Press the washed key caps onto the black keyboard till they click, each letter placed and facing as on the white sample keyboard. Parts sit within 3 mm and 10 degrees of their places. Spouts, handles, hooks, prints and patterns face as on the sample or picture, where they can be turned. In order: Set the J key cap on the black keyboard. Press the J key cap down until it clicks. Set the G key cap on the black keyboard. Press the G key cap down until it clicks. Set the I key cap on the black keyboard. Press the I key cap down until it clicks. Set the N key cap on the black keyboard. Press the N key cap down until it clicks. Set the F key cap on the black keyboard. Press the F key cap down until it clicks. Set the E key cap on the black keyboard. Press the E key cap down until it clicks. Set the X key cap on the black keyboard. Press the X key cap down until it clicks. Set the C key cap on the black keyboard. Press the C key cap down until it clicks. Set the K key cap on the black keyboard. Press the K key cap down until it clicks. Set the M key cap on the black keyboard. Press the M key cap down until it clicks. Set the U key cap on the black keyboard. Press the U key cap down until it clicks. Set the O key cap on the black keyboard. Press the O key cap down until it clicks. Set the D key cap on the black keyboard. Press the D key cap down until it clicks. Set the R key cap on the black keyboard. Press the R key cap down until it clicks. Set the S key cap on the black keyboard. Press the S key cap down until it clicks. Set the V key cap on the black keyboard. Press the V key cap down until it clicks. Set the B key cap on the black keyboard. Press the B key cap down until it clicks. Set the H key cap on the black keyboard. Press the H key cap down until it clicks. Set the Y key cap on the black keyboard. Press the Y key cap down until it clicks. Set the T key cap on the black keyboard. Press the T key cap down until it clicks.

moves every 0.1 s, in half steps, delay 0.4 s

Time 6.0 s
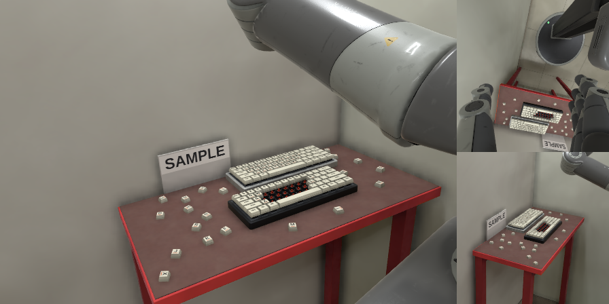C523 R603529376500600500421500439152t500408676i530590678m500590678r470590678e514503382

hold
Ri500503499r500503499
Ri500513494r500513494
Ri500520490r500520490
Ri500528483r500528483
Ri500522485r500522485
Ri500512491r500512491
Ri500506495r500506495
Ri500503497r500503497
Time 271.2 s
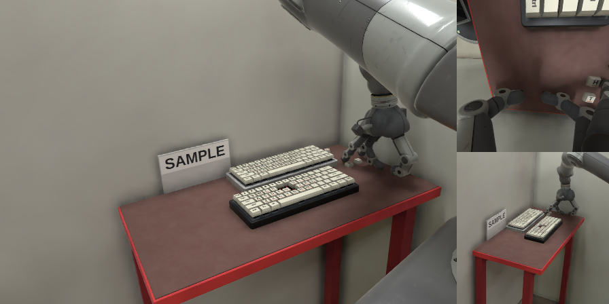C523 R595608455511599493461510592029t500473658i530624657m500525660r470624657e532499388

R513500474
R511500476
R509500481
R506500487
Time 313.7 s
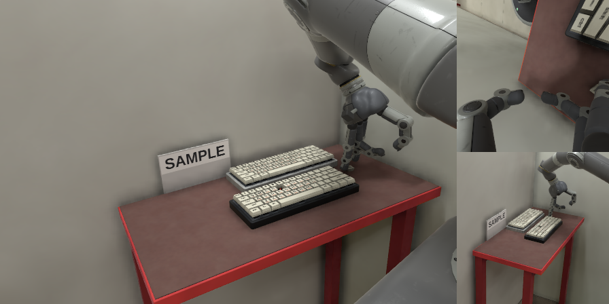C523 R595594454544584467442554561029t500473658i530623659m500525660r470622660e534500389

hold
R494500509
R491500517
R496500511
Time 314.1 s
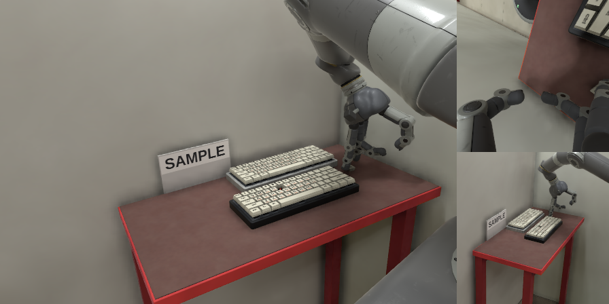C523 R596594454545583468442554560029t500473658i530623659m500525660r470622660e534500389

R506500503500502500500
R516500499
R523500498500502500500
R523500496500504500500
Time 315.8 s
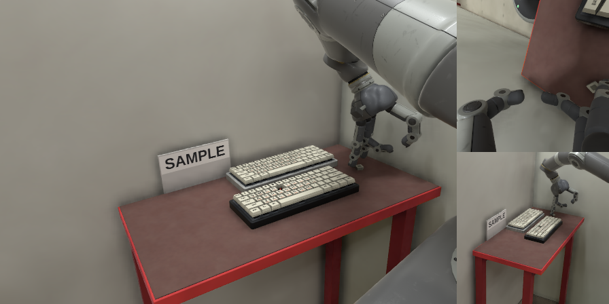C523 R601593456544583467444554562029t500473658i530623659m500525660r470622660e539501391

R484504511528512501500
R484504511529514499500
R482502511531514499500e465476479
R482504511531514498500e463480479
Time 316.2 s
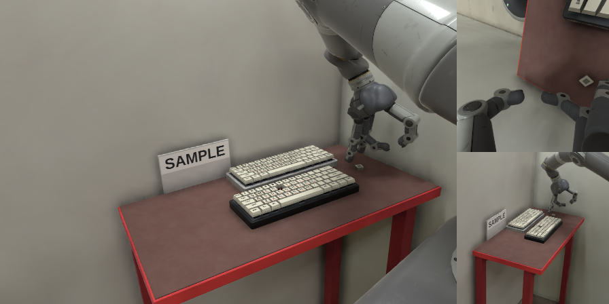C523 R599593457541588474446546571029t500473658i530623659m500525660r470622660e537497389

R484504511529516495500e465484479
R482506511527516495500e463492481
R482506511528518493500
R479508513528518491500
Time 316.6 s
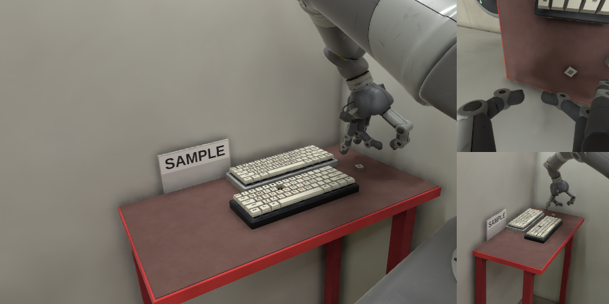C523 R595594460539592490455529584029t500473658i530623659m500525660r470622660e531491385

R477508514528518491500
R472508517528520491500
R470510521526520489500
R470524521522516490500
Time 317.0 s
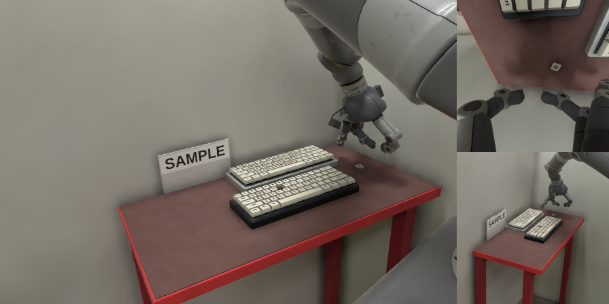C523 R591595463542590504468511594029t500473658i530623659m500525660r470622660e523489380

R472536521518512491500
R485540514511508494500
R493538505505504497500
R498524500
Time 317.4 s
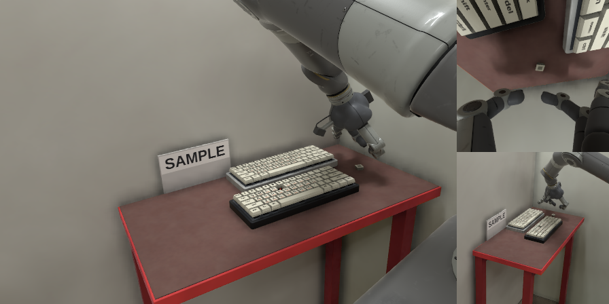C523 R585597467550585516483492598029t500473658i530623659m500525660r470622660e511495377

hold
R500502500
hold
hold
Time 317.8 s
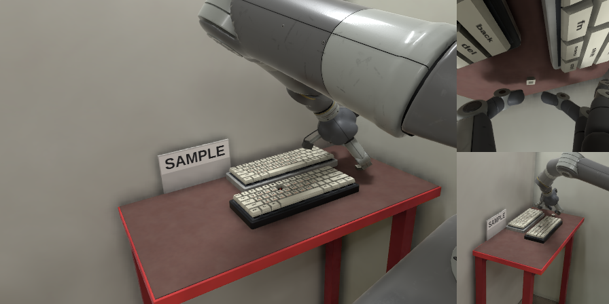C523 R582605470556581520489484598029t500473658i530623659m500525660r470622660e505506377

hold
R500514498500502500500t500506500i500502498m500496500r500503497
R500528500t500507500m500495500
R500526502m500495500
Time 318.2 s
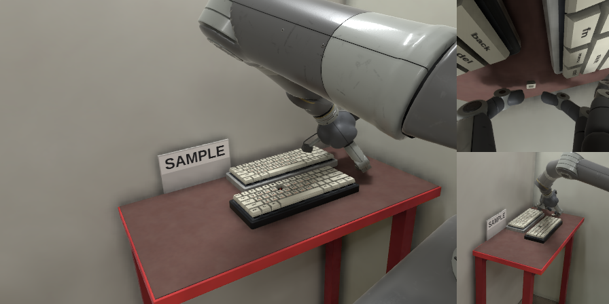C523 R582607470556581520489484598029t500473658i530623659m500525660r470622660e505506377

R500514500m500495500
Rt500502500m500495500
Rt500502500m500495500
Rt500503500m500495500
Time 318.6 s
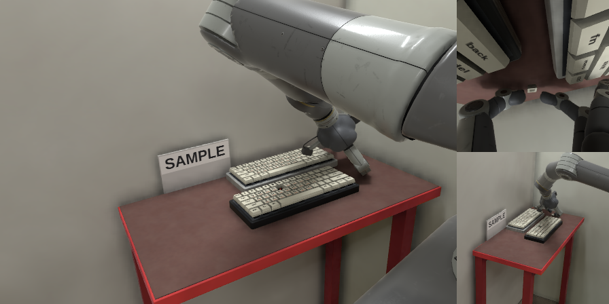C523 R582610470556581519490484598023t500476658i530622659m500522660r470621660e505508378

Rm500495500
Rt500499500m500499499
Ri500501499m500499499r500502498
Rr500501499
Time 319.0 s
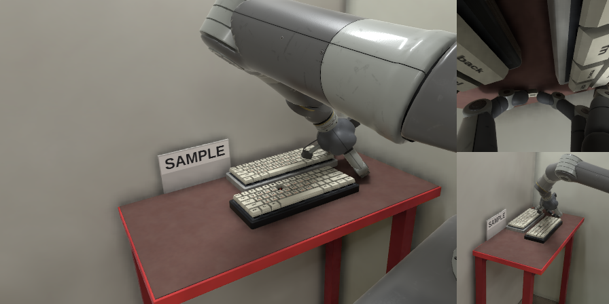C523 R582611470556581519490484598013t500480658i530622660m500516660r470621660e505509378

Ri500499500
hold
hold
R500500500
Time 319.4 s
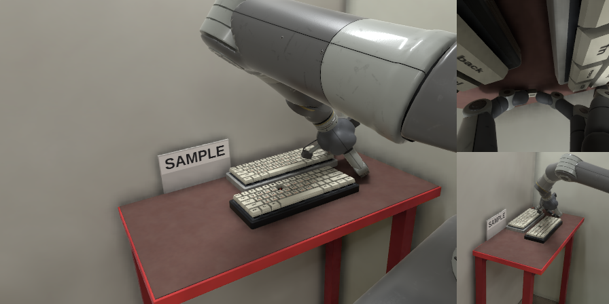C523 R582611470556581519490484598012t500480658i530622660m500515660r470620661e505509378

R500496500i500505496r500502498
R500490500
R498478500t500501500m500498500
R496466497500500502500
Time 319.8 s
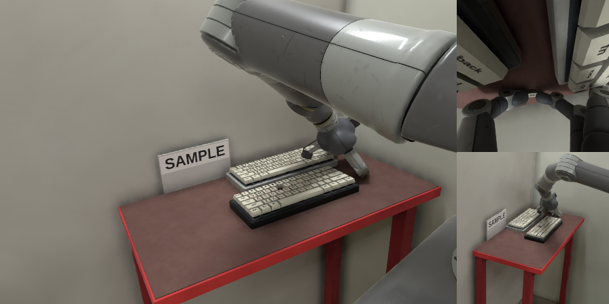C523 R582611470556581519490484598012t500480657i530616664m500515660r470619662e505509378

R488456490499498506500t500504500i500505495m500497500r500508493
R477454484498496510500t500505500m500495500e496450477
R460462472499494514500t500505500e499438471
R448474464498492520500t500504500m500495500e508424467
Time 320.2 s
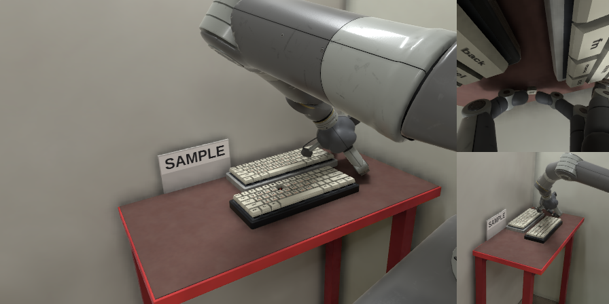C523 R581609470556581519490484598011t500480658i530619662m500514660r470617664e505508378

R440486459496492524500t500504500i500505495e516424468
R460496472497494516500t500504500
Rt500504500
R500502500t500502500m500499500
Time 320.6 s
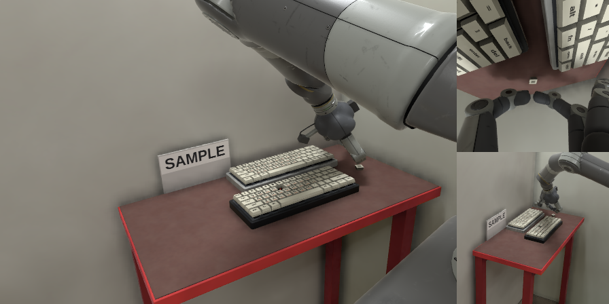C523 R576600467549585521488483598003t500484657i530619662m500510660r470622660e504496373

Rt500500499i500504496m500498499r500501499
Rt500500499i500505496m500497498
R502500502t500499500m500499499
R505500505500502498500t500493501m500507500r500503497
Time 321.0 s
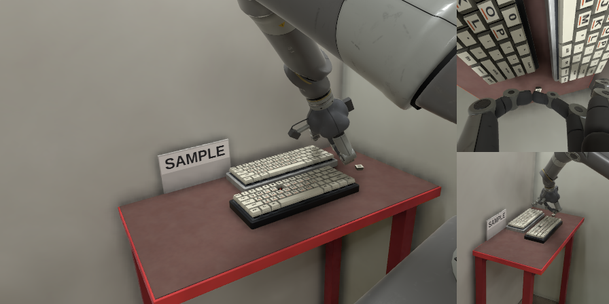C523 R567598461538590522485483597000t500488658i530619662m500508660r470622659e507486368

R515500509499504496500t500488500i500504496m500515500r500504496
R523500516499506496500t500487501m500516500r500505496
R535502523497508493500
R540502528498510491500t500495500i500504496
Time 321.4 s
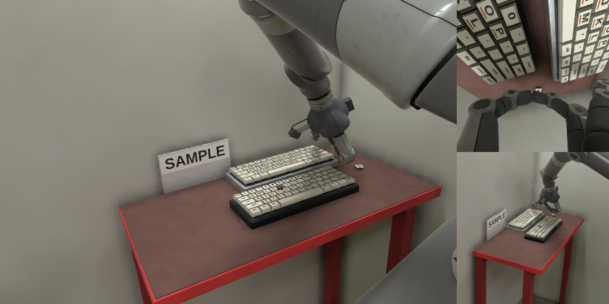C523 R568598461538590521486483597000t500487658i530621660m500508660r470621660e507486369

R540510528498512491500r500501499
R538520525498510491500
R529530520499506494500t500499500
R516534511499504496500
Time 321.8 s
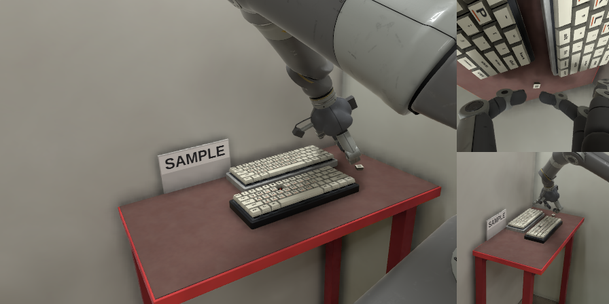C523 R573598464543589518489485598025t500475659i530621660m500523660r470624658e507491372

R506528503
R502520500
R500510500
hold
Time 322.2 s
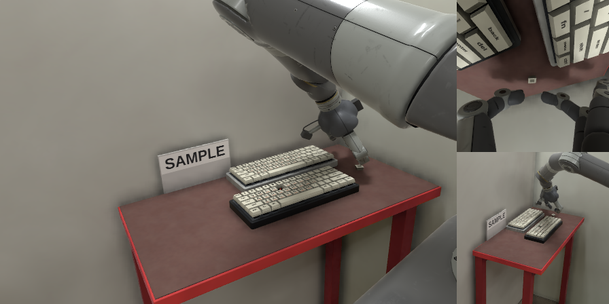C523 R581602470549586513496487599029t500473658i530621660m500525660r470625657e510501379

hold
R500502500t500501500i500503497m500499500
R500514500t500510500m500491500
R500524500t500502499m500498499r500499501
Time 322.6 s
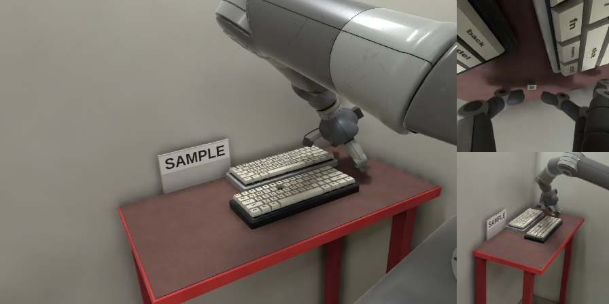C523 R582607470550586512497488599029t500473658i530621660m500525660r470625657e510505381

R500522500t500501499i500501499m500498499r500496503
R500512500t500502500i500504496m500495500r500499500
R500504500t500508500m500496500r500501499
Rt500503500m500496500
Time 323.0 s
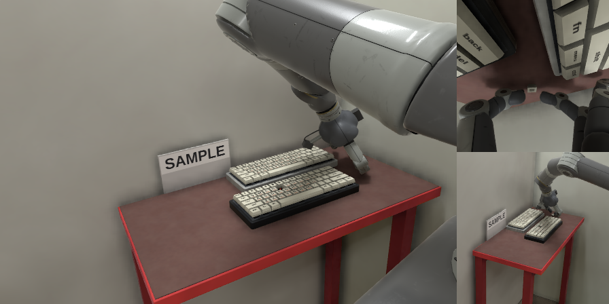C523 R582609470550586512497488599021t500477658i530621661m500521660r470625657e510506381

Rt500504500m500495500
Rt500499500m500499500
Ri500503498m500499499r500496504
Ri500501499r500493506
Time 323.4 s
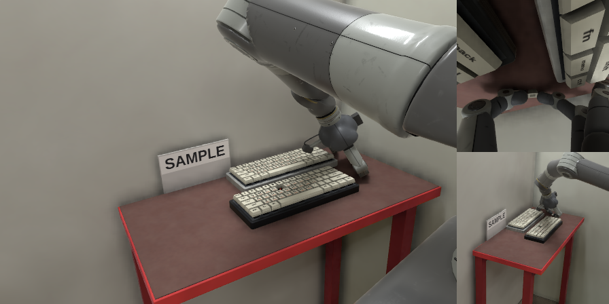C523 R582611470550586512497488599014t500480658i530620661m500517660r470624657e510507382

Rt500501500m500497499r500494505
Ri500499501r500497502
Ri500496503m500498500r500497502
R500500500i500496503r500497502
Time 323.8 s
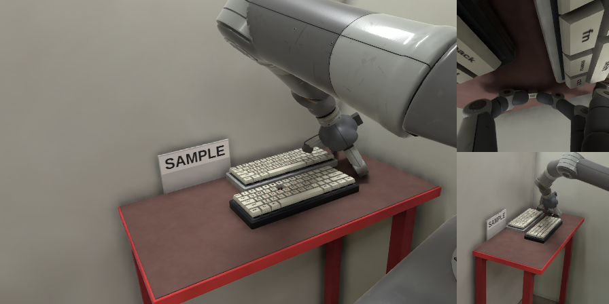C523 R582612470550586512497488599013t500480657i530621661m500516660r470623658e511507382

R500498500i500498501
R500494500i500498502m500498499r500498502
R500488500
R498478500i500497502m500498499
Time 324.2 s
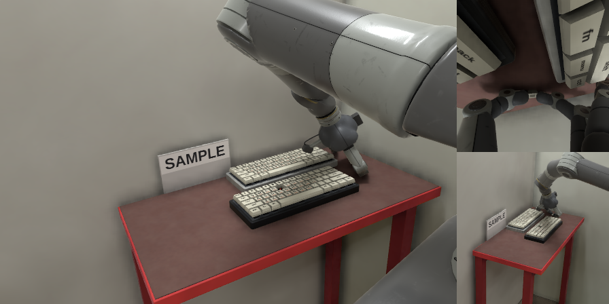C523 R582612470550586512497488599012t500481658i530618663m500516660r470617663e511507382

R494466497500498502500i500502498
R486454489501498506500e495458481
R475450481500496510500t500501499i500499500r500501499e496444475
R457462470499492516500i500497502e500432467
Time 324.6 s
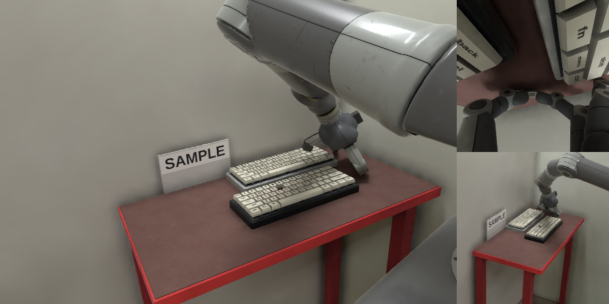C523 R581610470550586512497488599011t500481658i530616664m500515660r470615665e510507381

R442478459498490520500
R435488454498490524500r500499500
R431496455497490526500
R435500456498490524500
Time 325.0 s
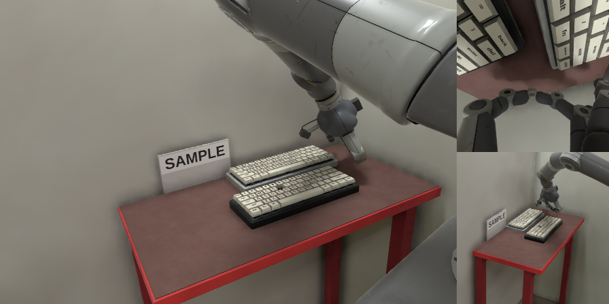C523 R577600467544589514494487599011t500481658i530616664m500515660r470615665e510498377

R433500453498490524500
R431498453495490526500
R433498453495488526500
R435500456495488526500e534458480
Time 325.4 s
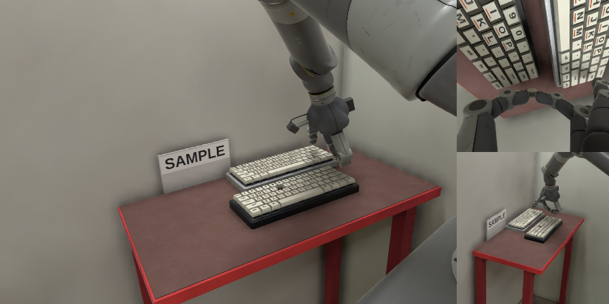C523 R562598457527595516489486598011t500481658i530614665m500515660r470614665e512481369

R433500455495490526500e531464483
R433500455495490526500e535468486
R435500456495488526500e536472490
R435500454493488525500
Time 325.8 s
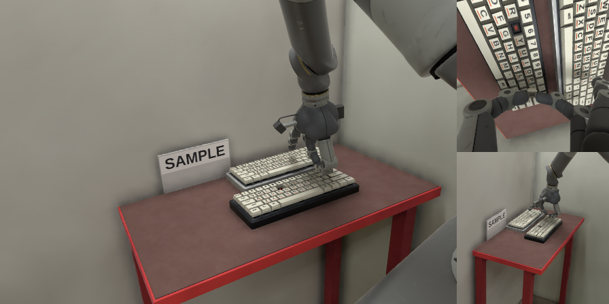C523 R547598447507598516482486597011t500481658i530614665m500515660r470614665e519469363

R433500455493490525500
R433500455493490525500
R433500455493488527500
R433502455491488527500
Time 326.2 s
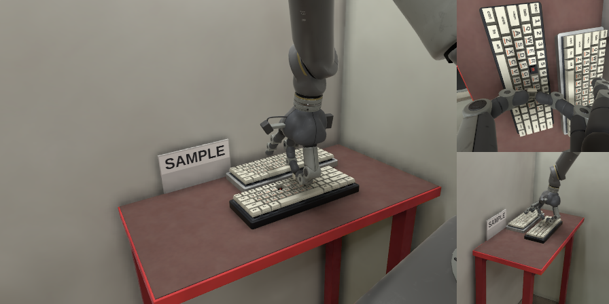C523 R531598437488598513477485596011t500481658i530614665m500515660r470614665e525462359

R435502456491488525500
R433502455491488525500
R433500455491490525500
R433502455491490525500e506508511
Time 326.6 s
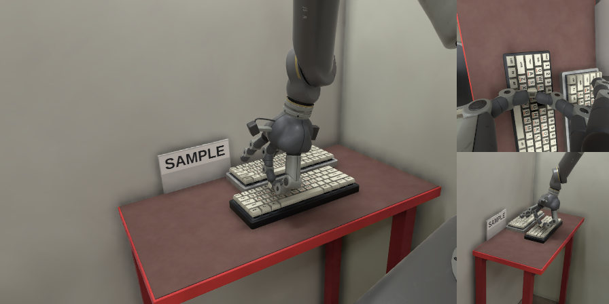C523 R516598427469595506471484594011t500481658i530614665m500515660r470614665e532458358

R433502455491488525500
R433502455491488525500
R435504456489488524500
R435514458490488523500
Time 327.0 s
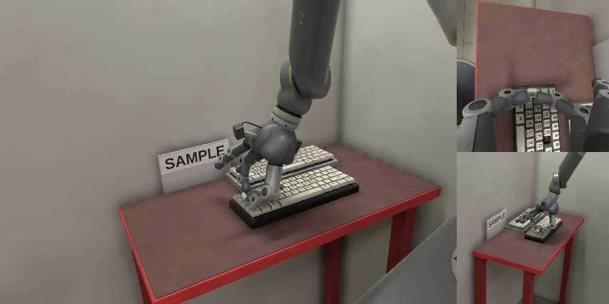C523 R500598416452588497466484593011t500481658i530614665m500515660r470614665e536458359

R438526460492490521500
R455544469493492517500
R473554481496496511500
R487546492497498506500
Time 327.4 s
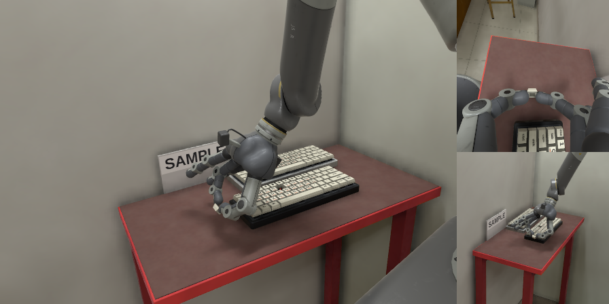C523 R485599406438577486460484590011t500481658i530614665m500515660r470614665e537461363

R498530498
R502512500
hold
R500500500
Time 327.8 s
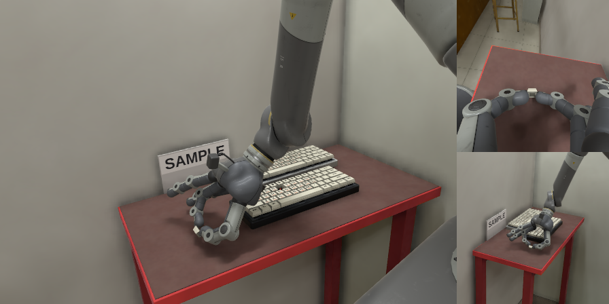C523 R476608400431570480457483589011t500481658i530614665m500515660r470614665e536470372

hold
Rt500501500
Rm500499500
Rt500499500m500501500
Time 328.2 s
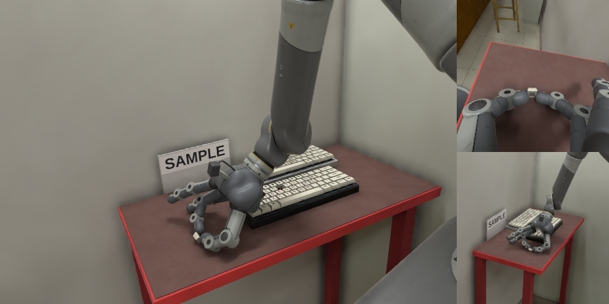C523 R476611400431570479457484589011t500481658i530614665m500515660r470614665e535473375

Rt500497500m500502500
Rt500496500m500504500
Rt500493500i500505497m500509500r500505497
Rt500494500i500507494r500507495
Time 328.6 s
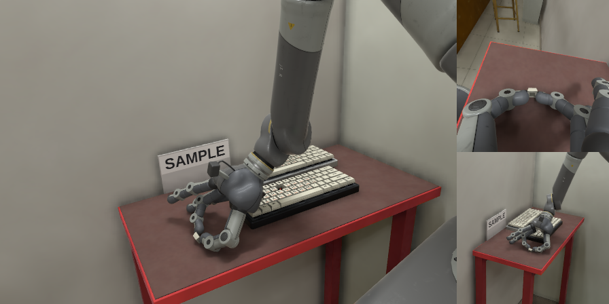C523 R476611400431570479457484589011t500481658i530614665m500515660r470614665e535473375

Ri500507494r500507494
Rt500497501i500505496r500505496
Ri500508493r500504497
hold
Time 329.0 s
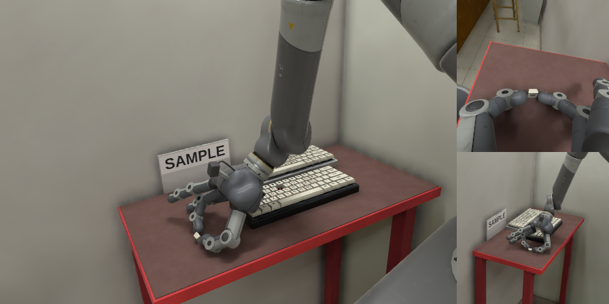C523 R476611400431570479457484589022t500476658i530618663m500521660r470617663e535473375

Ri500504496
R500496500
R500486500
R500476500502500498500
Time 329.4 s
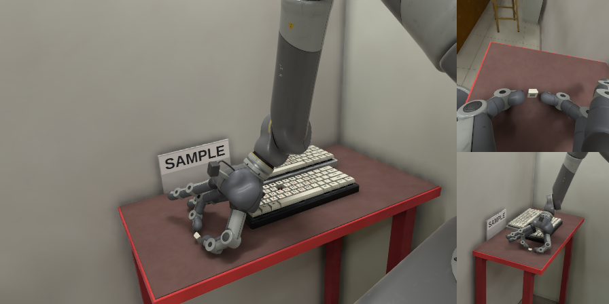C523 R476611400431570479457484589028t500473658i530623659m500525660r470624657e535473375

R500474500504502489500
R498478498506504479500t500500499
R496488497507504475500
R496494499509504473500r500500499
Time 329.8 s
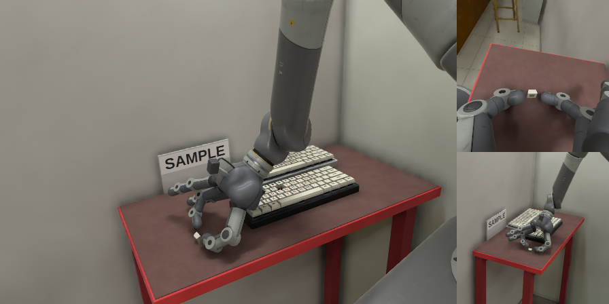C523 R476609400431570480457483589029t500472658i530625657m500525660r470624657e535472374

R498498500509504471500
R498496498509502471500r500501499
R496496497509502471500r500503497
R496498499509504471500r500503497
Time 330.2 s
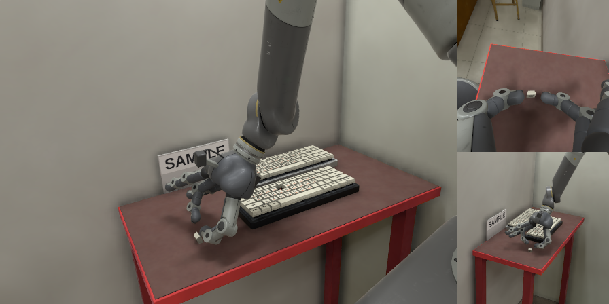C523 R476605400442580485457486589029t500473658i530625656m500525660r470624657e531464365

R496498499509504471500r500505496
R496498499509502471500r500503497
R496498499509502471500
R498498500509502471500r500504496
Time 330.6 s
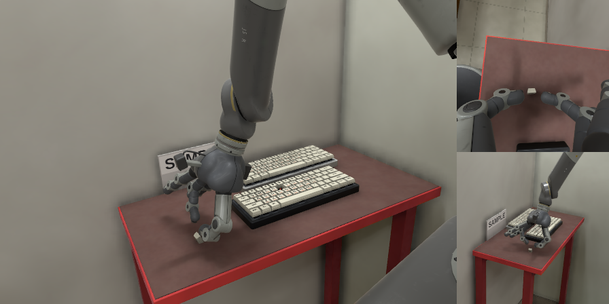C523 R476605400460591492457489589029t500473658i530625656m500525660r470621660e522460354

R498498498509500473500r500503497
R498500500508500477500e444518451
R498502500505500483500
R498500500504500487500r500503497
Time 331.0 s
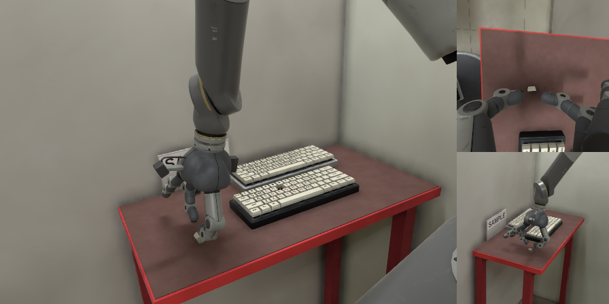C523 R476604400480598499457492590029t500473658i530625656m500525660r470620661e511459344

hold
Rr500503497
R500500498500500498500r500503497
Rr500503497
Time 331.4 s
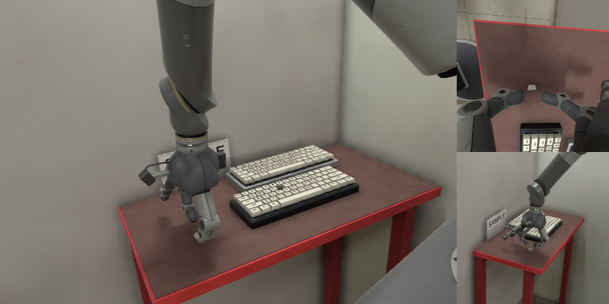C523 R476604400495600504456494590029t500473658i530625656m500525660r470619662e500462334

hold
hold
R502490502
R500480500502500498500
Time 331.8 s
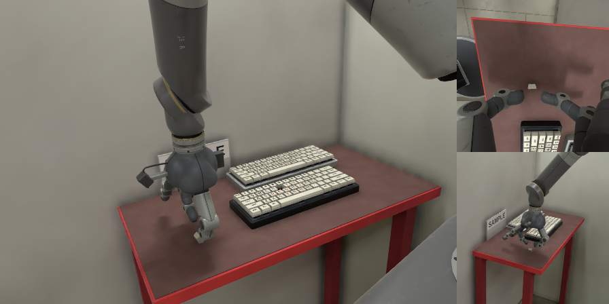C523 R476604400498600505456495590029t500473658i530625656m500525660r470617664e498463332

R498474498506498491500r500506495
R498476498511496484500
R496486497516496481500
R496494497516496479500r500505496
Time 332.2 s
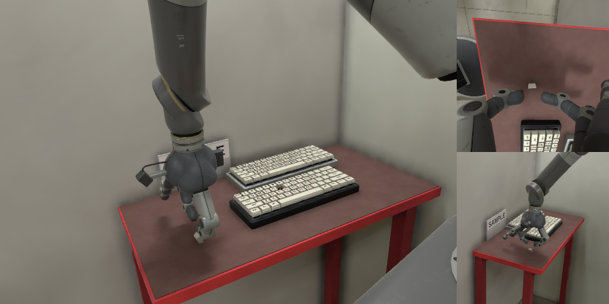C523 R476603400498600505456495590029t500473658i530625656m500525660r470616665e498463331

R496504497516496479500r500505496
R496514499518496479500r500505496
R498528500515496482500r500504496
R498536498510496488500
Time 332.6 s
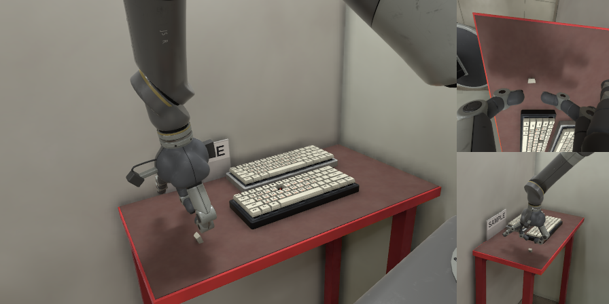C523 R476598400509599514453492588029t500473657i530625656m500525660r470618663e494463322

R500532500r500503497
R500522500502500498500r500505496
R500512498r500503497
Rr500502498
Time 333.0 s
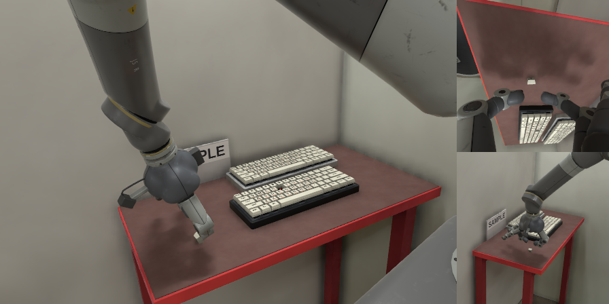C523 R475603400522594525450489586029t500473657i530625656m500525660r470622659e485471312

R500500500
hold
R500502500t500504500m500496500
R500514500t500505500m500495500
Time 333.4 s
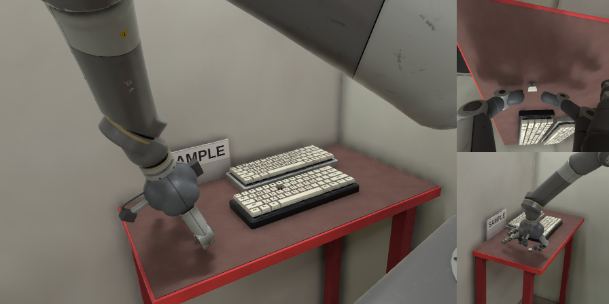C523 R475607400524593527449488585029t500473657i530625656m500525660r470624658e481476311

R500526500
R500524502t500504500m500495500
R502514500m500495500
Rt500503500m500495500
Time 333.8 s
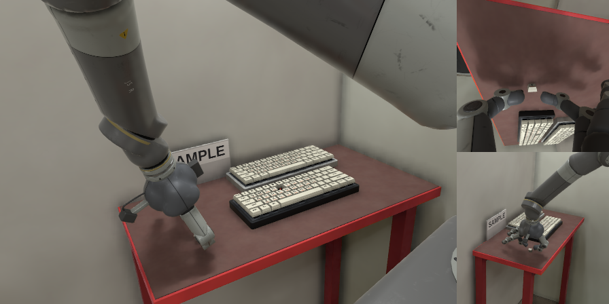C523 R475607399524593527449488585026t500474657i530625656m500523660r470625657e481476311

Rt500503500m500495500
Rt500499500i500499501m500499500
Rt500499499i500497503r500497503
R500500500i500495504m500500499r500496504
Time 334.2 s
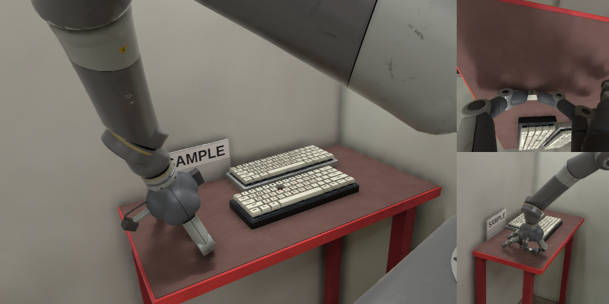C523 R475612400524593527449488585016t500478658i530625656m500517660r470625657e479479313

Rt500502500i500495504m500498499
Rt500502500i500496503r500498501
Ri500498502
Rr500499500
